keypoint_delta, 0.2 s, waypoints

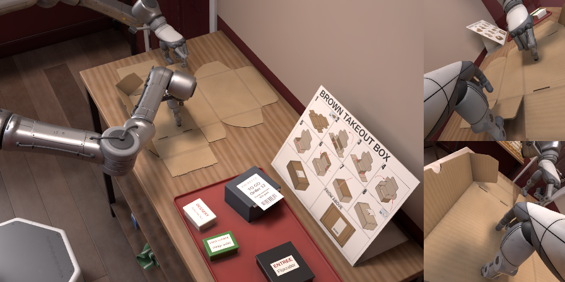R -139 1315 1468, 2 100 1, -28 0 96, 52, tips 11 5 134, 14 99 135, 7 47 79, -11 44 69. L -133 1283 1696, 23 95 -20, -70 30 65, 35, tips 14 -14 123, 16 -83 123, 7 -47 80, -11 -44 71. Base. Camera 1333, -1 70 71, 100 1 0

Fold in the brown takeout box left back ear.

R500523496497500492492500505t499495500i503503500m500500500r500500499 L508488484511494487488504509t503483497i500500500m500500500r500500500 B500500500
